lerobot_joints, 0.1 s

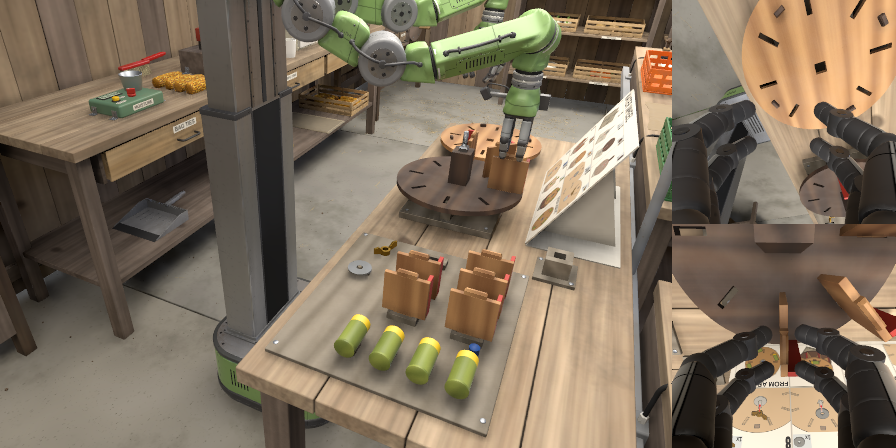R joints -24 31 17 59 131 134 62, 577 25 975, 0 2 -100, -3 100 2, 19, tips 18 -17 147, 18 17 147, -18 17 146, -18 -17 147. L joints 40 -13 80 42 116 158 -127, 401 443 1026, -5 -13 -99, 94 -35 0, 50, tips 18 33 147, 18 -33 147, -18 -33 147, -18 33 147. Torso joints 818. Base. Camera 680 -1100 1414, -37 77 -52, 90 44 1
{"right_j1.pos": -23.6, "right_j2.pos": 31.1, "right_j3.pos": 16.6, "right_j4.pos": 59.2, "right_j5.pos": 131.1, "right_j6.pos": 134.5, "right_j7.pos": 62.3, "right_grip.pos": 15, "right_thumb_x.pos": 18.3, "right_thumb_y.pos": -17.2, "right_thumb_z.pos": 146.5, "right_index_x.pos": 18.4, "right_index_y.pos": 17.3, "right_index_z.pos": 146.7, "right_middle_x.pos": -18.4, "right_middle_y.pos": 17.5, "right_middle_z.pos": 146.4, "right_ring_x.pos": -18.4, "right_ring_y.pos": -17.3, "right_ring_z.pos": 146.6, "left_j1.pos": 39.9, "left_j2.pos": -12.9, "left_j3.pos": 80.1, "left_j4.pos": 42.3, "left_j5.pos": 116.0, "left_j6.pos": 157.5, "left_j7.pos": -126.7, "left_grip.pos": 39, "left_thumb_x.pos": 18.4, "left_thumb_y.pos": 33.0, "left_thumb_z.pos": 146.8, "left_index_x.pos": 18.4, "left_index_y.pos": -32.5, "left_index_z.pos": 146.7, "left_middle_x.pos": -18.4, "left_middle_y.pos": -33.4, "left_middle_z.pos": 146.8, "left_ring_x.pos": -18.4, "left_ring_y.pos": 33.2, "left_ring_z.pos": 147.0, "t1.pos": 818.4, "forward.pos": 0.0, "left.pos": 0.0, "turn_left.pos": 0.0}

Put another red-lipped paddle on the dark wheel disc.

{"right_j1.pos": -22.0, "right_j2.pos": 29.5, "right_j3.pos": 19.6, "right_j4.pos": 59.9, "right_j5.pos": 128.2, "right_j6.pos": 138.7, "right_j7.pos": 58.0, "right_grip.pos": 20, "right_thumb_x.pos": 18.3, "right_thumb_y.pos": -20.5, "right_thumb_z.pos": 146.5, "right_index_x.pos": 18.4, "right_index_y.pos": 20.4, "right_index_z.pos": 146.7, "right_middle_x.pos": -18.4, "right_middle_y.pos": 20.5, "right_middle_z.pos": 146.5, "right_ring_x.pos": -18.4, "right_ring_y.pos": -20.3, "right_ring_z.pos": 146.6, "left_j1.pos": 39.9, "left_j2.pos": -12.9, "left_j3.pos": 80.1, "left_j4.pos": 42.3, "left_j5.pos": 116.0, "left_j6.pos": 157.5, "left_j7.pos": -126.7, "left_grip.pos": 40, "left_thumb_x.pos": 18.4, "left_thumb_y.pos": 33.1, "left_thumb_z.pos": 146.7, "left_index_x.pos": 18.4, "left_index_y.pos": -32.5, "left_index_z.pos": 146.7, "left_middle_x.pos": -18.4, "left_middle_y.pos": -33.5, "left_middle_z.pos": 146.6, "left_ring_x.pos": -18.4, "left_ring_y.pos": 32.7, "left_ring_z.pos": 146.7, "t1.pos": 818.4, "forward.pos": 0.0, "left.pos": 0.0, "turn_left.pos": 0.0}
